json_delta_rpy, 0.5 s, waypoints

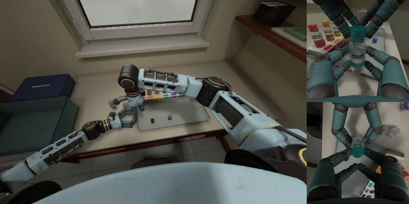R 408 38 131, 0 1 -100, 95 32 0, 18, tips 18 -17 130, 19 17 131, -19 5 127, -19 -5 127. L 400 60 72, 34 -92 -20, -94 -35 0, 25, tips 19 20 130, 19 -21 131, -19 -21 130, -19 21 130. Base. Head -8 56. Camera 123 -9 604, 55 -8 -83, -14 -99 0

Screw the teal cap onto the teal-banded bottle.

{"right": {"position": {"x": -22.4, "y": 7.8, "z": -1.4}, "rotation": {"roll": -0.2, "pitch": 0.5, "yaw": -72.6}, "grip": 0.03, "thumb": {"thumb_x": 0.0, "thumb_y": 21.1, "thumb_z": -9.1}, "index": {"index_x": 0.0, "index_y": -34.0, "index_z": -19.0}, "middle": {"middle_x": 0.0, "middle_y": -19.0, "middle_z": -12.0}, "ring": {"ring_x": 0.0, "ring_y": 19.0, "ring_z": -11.2}}, "left": {"position": {"x": 0.7, "y": 0.8, "z": 0.6}, "rotation": {"roll": 0.0, "pitch": 0.4, "yaw": 0.1}, "grip": 0.10, "thumb": {"thumb_x": 0.0, "thumb_y": -14.6, "thumb_z": -5.1}, "index": {"index_x": 0.0, "index_y": 22.9, "index_z": -9.4}, "middle": {"middle_x": 0.0, "middle_y": 24.6, "middle_z": -10.2}, "ring": {"ring_x": 0.0, "ring_y": -24.8, "ring_z": -10.9}}, "base": {"forward": -0.2, "left": -0.2, "turn_left": 0.0}}
